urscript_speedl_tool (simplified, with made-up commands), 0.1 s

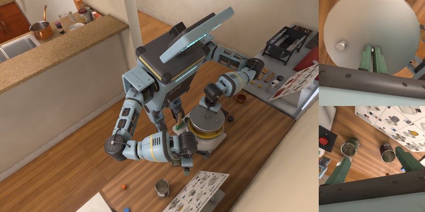R 67 899 346, 0 100 0, -5 0 -100, 100. L 225 939 649, 0 100 0, -82 0 57, 7. Base. Camera 1209, -5 79 62, 100 7 0

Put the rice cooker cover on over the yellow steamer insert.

right: speedl(in_tool([0.000, 0.000, 0.000, 0.00, 0.00, 0.00]), a=5)
right: rq_move(23)
left: speedl(in_tool([0.000, 0.000, 0.000, 0.00, 0.00, 0.00]), a=5)
left: rq_move(255)
set_base([0.000, 0.000, 0.00])
